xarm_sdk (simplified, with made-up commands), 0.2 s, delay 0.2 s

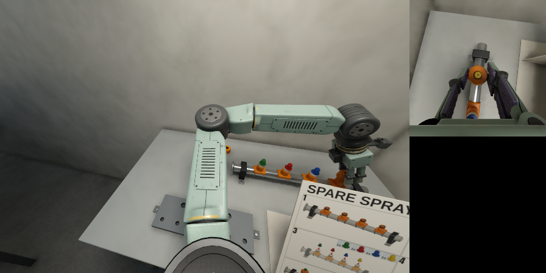R 593 -442 125, 3 -50 -86, -100 -6 0, 39. Base. Camera 240 13 534, 75 11 -65, 15 -99 0
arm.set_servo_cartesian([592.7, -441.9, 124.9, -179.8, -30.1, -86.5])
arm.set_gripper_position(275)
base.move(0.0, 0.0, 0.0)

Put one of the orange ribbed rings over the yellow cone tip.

arm.set_servo_cartesian([592.2, -441.9, 116.9, -179.8, -30.1, -86.5])
arm.set_gripper_position(215)
base.move(-0.2, 0.0, 0.0)
